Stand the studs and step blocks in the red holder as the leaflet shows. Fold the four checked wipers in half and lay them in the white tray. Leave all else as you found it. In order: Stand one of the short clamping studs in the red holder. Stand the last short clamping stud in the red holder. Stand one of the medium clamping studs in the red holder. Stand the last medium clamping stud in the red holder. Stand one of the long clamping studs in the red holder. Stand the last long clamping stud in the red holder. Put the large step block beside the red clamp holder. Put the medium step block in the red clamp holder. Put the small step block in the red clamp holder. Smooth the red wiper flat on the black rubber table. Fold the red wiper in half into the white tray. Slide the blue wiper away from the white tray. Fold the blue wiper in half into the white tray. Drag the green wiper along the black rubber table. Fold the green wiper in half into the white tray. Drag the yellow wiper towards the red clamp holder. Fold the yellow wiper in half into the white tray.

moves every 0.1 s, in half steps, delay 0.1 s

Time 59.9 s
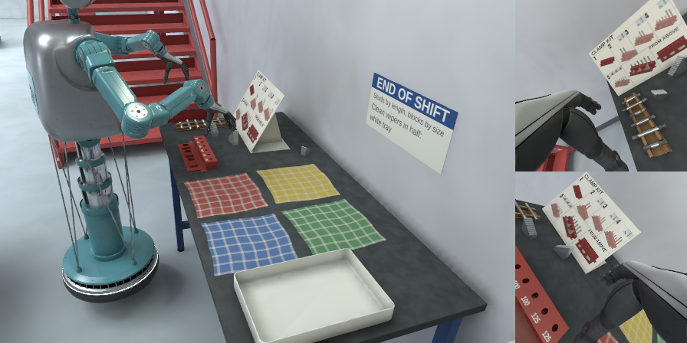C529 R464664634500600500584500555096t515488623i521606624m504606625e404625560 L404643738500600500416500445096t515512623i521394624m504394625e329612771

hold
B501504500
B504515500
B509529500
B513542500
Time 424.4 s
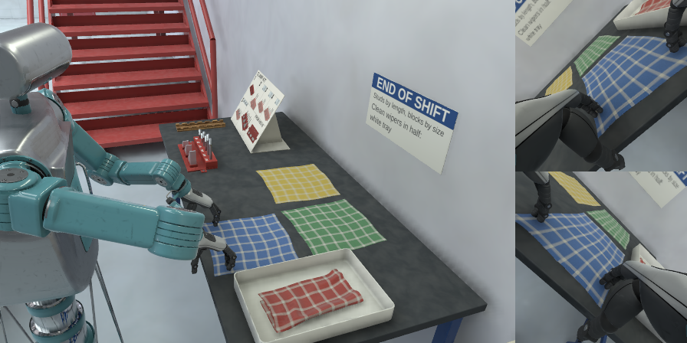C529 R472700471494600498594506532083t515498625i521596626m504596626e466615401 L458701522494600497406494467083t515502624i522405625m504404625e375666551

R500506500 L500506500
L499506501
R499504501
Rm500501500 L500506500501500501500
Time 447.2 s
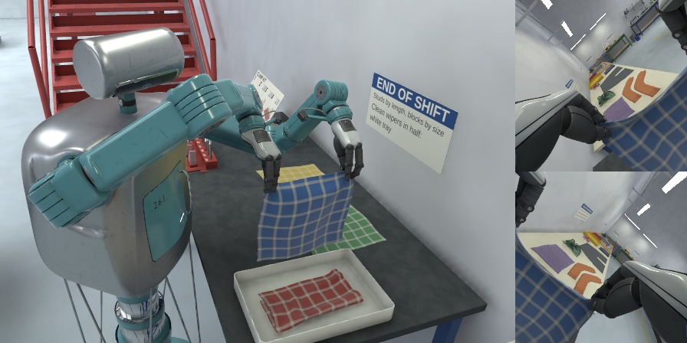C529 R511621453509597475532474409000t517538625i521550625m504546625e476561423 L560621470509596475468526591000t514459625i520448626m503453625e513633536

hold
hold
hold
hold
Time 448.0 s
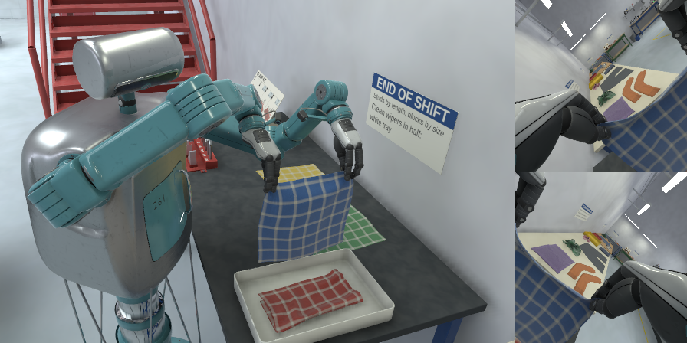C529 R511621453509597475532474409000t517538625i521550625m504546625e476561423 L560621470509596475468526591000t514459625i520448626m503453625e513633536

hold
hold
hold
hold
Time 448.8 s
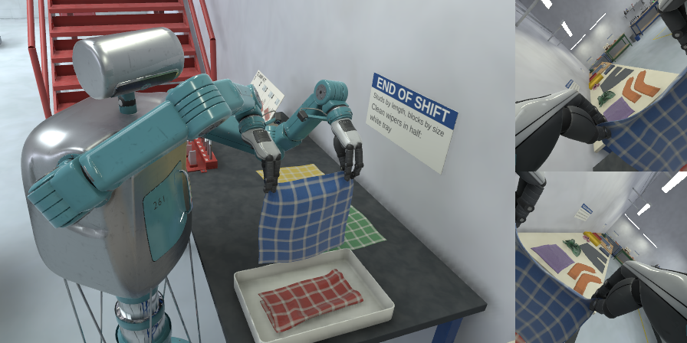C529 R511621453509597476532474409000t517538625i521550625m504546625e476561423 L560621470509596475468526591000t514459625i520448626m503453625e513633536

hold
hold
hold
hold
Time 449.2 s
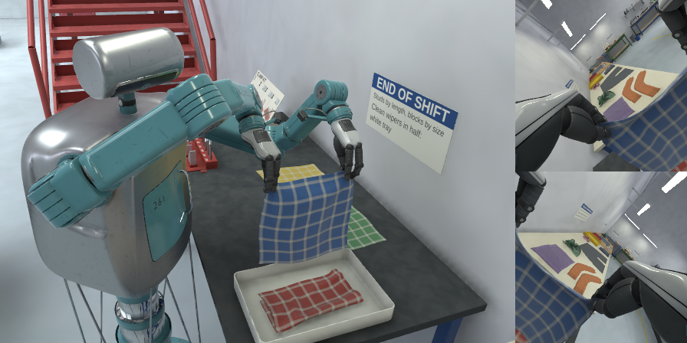C529 R511621453509597476532474409000t517538625i521550625m504546625e476561423 L560621470509596475468526591000t514459625i520448626m503453625e513633536

hold
hold
hold
hold
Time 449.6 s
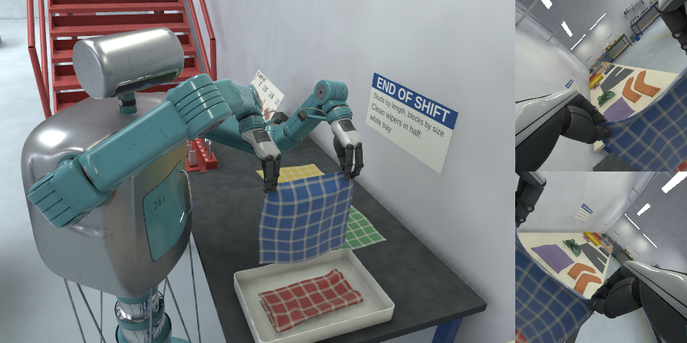C529 R511621453509597476532474409000t517538625i521550625m504546625e476561423 L560621470509596475468526591000t514459625i520448626m503453625e513633536

hold
hold
R499504499 L499502501
R497506497 L497506500501500501500
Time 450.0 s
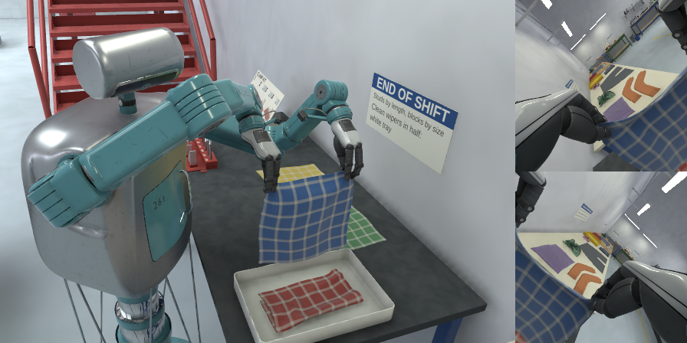C529 R511621453509597476532474409000t517538625i521550625m504546625e476561423 L560621470509596475468526591000t514459625i520448626m503453625e513633536

R496512498503500500500 L496512498
R494516497504502502500e509512489 L494516497504500502500
R492520497504502502500e513518488 L494520497504500502500
R492524497504500502500e515520486 L493524498504502502500
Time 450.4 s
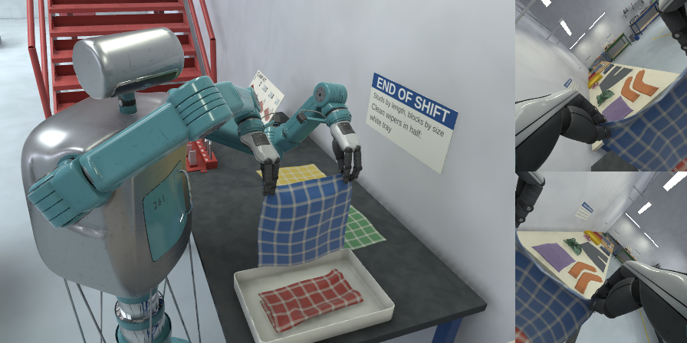C529 R510623453508597477532476409000t517538625i521550625m504546625e477563422 L559623470508597477468525591000t514459625i520448626m503453625e513634536

R492526497504500502500 L493526498504502502500
R493528498506500503500 L494528497506500503500
R496528498e513524488 L497528497504500502500
R497528497504500502500e518532487 L500530497504500502500
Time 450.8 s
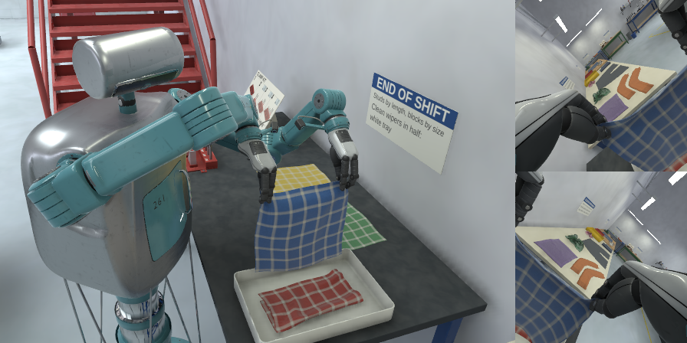C529 R508629452507598480532479408000t517538625i521550625m504546625e479566419 L558629469507598480468521592000t514459625i520448626m503453625e512636536

R499530496504502502500 L500530497504500502500
R502530496506502500500e513526485 L500528494504500502500
R503528492504500502500e514528482 L502528490504500502500
R505526487504500502500e511524479 L506528486506500500500
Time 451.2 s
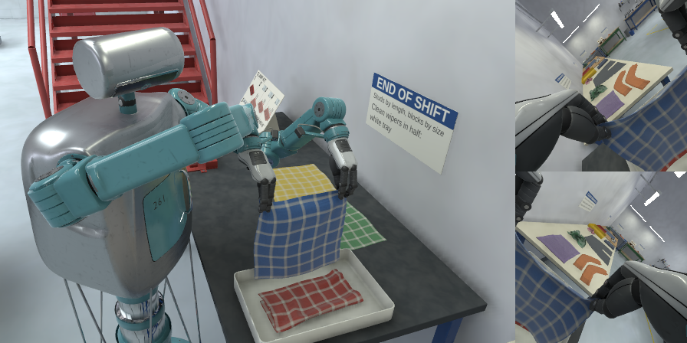C529 R508635452506598483532482407000t517538625i521550625m504546625e483572417 L557635469506598483468518593000t514459625i520448626m503453625e510639536

R505526482506500503500e508518476 L508526482506500500500
R507524478e510524469 L508522479504500502500
R508520473504500502500e510528461 L508520476504500502500
R510520472506500500500e507522464 L508518473504500502500
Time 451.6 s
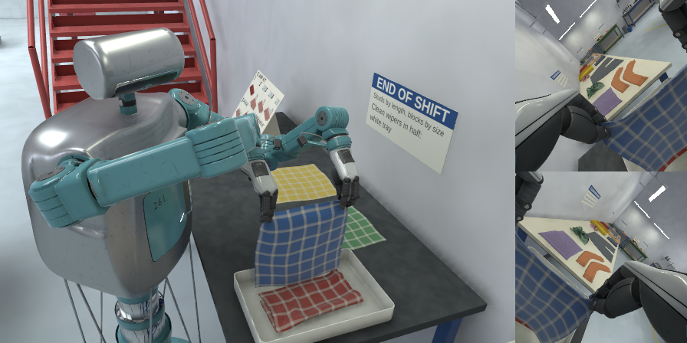C529 R509640448504599486532486406000t517538625i521550625m504546625e485577412 L559640465505599486468514593000t514459625i520448626m503453625e510639534

R510520472e504516469 L510520469504500502500
R511522471504500502500e504522463 L510522469504500502500
R510524469e506534462 L510524469503500500500e502500485
R511526468 L511526468e501502477
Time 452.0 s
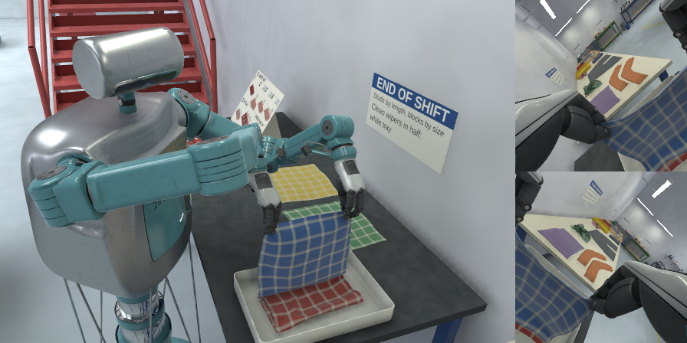C529 R511645443504599490532489406000t517538625i521550625m504546625e486582404 L561645459503599490468511594000t514459625i520448626m503453625e511639529

R510528469 L510528469503500500500e498504472
R510530469501500501500e497502476 L510528469
R510532469e495492480 L510530469
R511530471e493482487 L510532469
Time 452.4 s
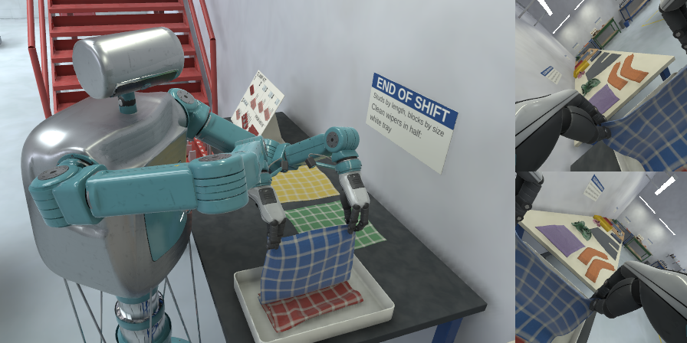C529 R514651436503600491532490406000t517538625i521550625m504546625e486586398 L563651453503600491468509594000t514459625i520448626m503453625e511639524

R511530471501500499500 L511534471
R511530471 L511530471500500500500
R508534471 L508532471
R510534472 L510534472
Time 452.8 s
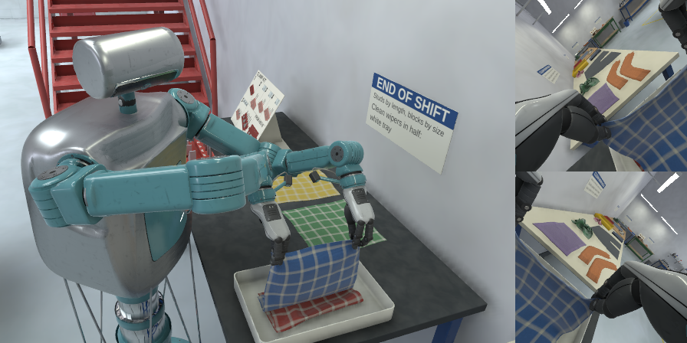C529 R516657430503600492532491406000t517538625i521550625m504546625e486585394 L565657447503600491467509594000t514459625i520448626m503453625e511639519

R508536473 L511536474
R510534475 L510534475
R508530476 L508530476
R508526479 L507526480
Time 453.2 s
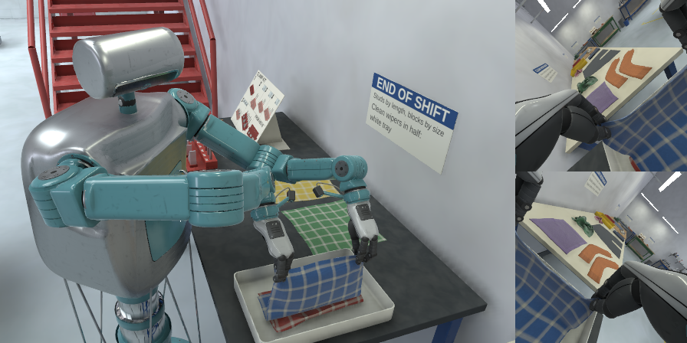C529 R518665424503600492532491406000t517538625i521550625m504546625e486589391 L567665441503600491468509594000t514459625i520448626m503453625e510639514

R505520485e498518483 L505518485
R502512490 L503512492
R502504496 L502506496
hold
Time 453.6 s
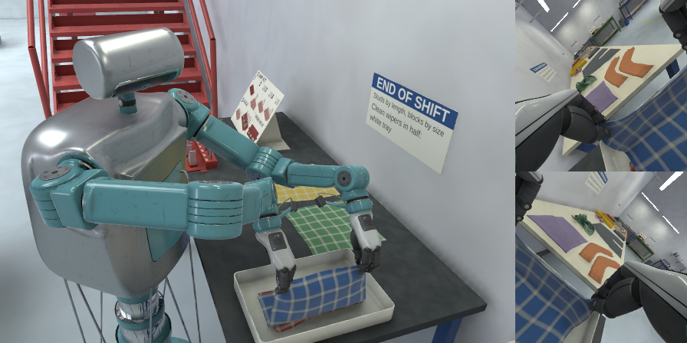C529 R519669420503600492532491406000t517538625i521550625m504546625e485593388 L568669438503600491467509594000t514459625i520448626m503453625e510639511

hold
hold
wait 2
R498502504 L498502504
R498504510 L497504508
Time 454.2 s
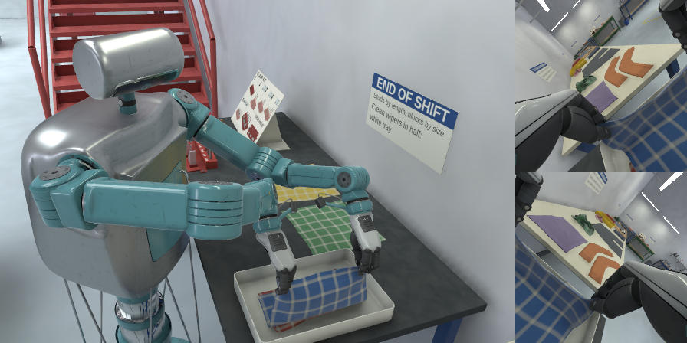C529 R519669420503600492532491406000t517538625i521550625m504546625e485593388 L568669437503600491467509594000t514459625i520448626m503453625e509639511

R496508517497500500500 L496508517497500500500
R493512522496500498500 L495510524496500498500
R492516529494500500500 L493516531494500497500
R492518532493500498500 L492520532493500498500
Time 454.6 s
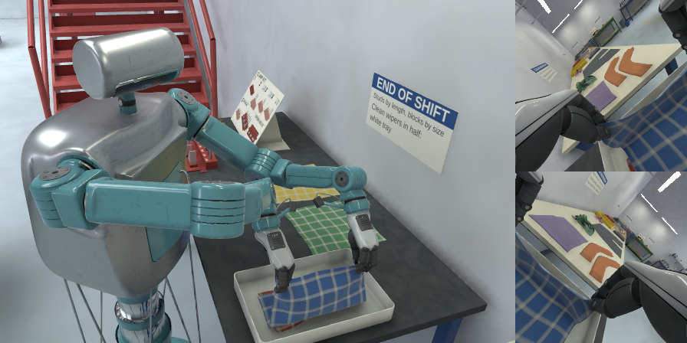C529 R518671424504599490532489406000t517538625i521550625m504546625e486594391 L568671441503599490467511594000t514459625i520448626m503453625e508642514

R492522532494500497500e508530536 L492524532493500498500
R493526531494500497500e506544530 L493524531494500500500
R493526528494500497500e503552524 L493526528496500498500
R492526527494500497500e502552523 L495526527496500498500
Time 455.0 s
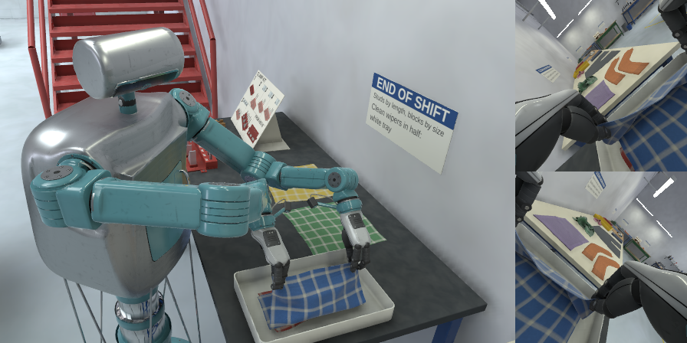C529 R517675430505599486532485407000t517538625i521550625m504546625e488601399 L566675447505599485468515593000t514459625i520448626m503453625e505648521

R493528525496500498500e499552523 L492528524494500497500
R496528522496500498500e496552520 L493528522496500498500
R495528521496498498500e495550521 L495528521494500500500
R493528520496500498500e493544522 L496528520
